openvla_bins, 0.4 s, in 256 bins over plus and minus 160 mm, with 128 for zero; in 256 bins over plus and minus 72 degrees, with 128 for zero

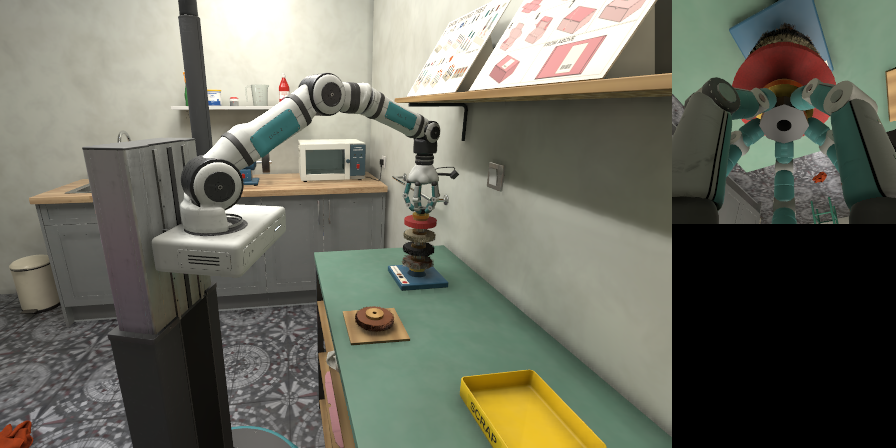R 293 -56 1255, 1 95 30, -94 11 -32, 35, tips 0 -25 146, 23 -8 147, 15 20 147, -16 22 146, -24 -7 146. Base. Camera 1413, 0 -95 -30

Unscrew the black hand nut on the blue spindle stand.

127 128 128 128 137 131 62 128 121 129 136 124 131 133 136 130 123 135 130 121 126 130 128 128 128
